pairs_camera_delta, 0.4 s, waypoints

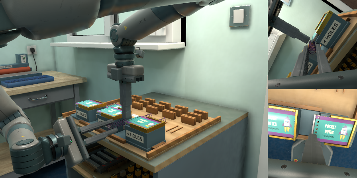R -25 84 789, 2 97 22, 69 15 -71, 0. L -73 122 752, 73 -17 66, 45 85 -27, 20. Base. Camera 360, -3 -97 -23

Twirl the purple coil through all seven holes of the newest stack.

R: position x=+0 y=+0 z=+0 rotation rx=+0.1 ry=+0.1 rz=-0.5 | L: position x=+1 y=-2 z=+1 rotation rx=+45.2 ry=-10.8 rz=+40.5 grip=-1 | base forward=+0 left=-1 turn_left=+0.0
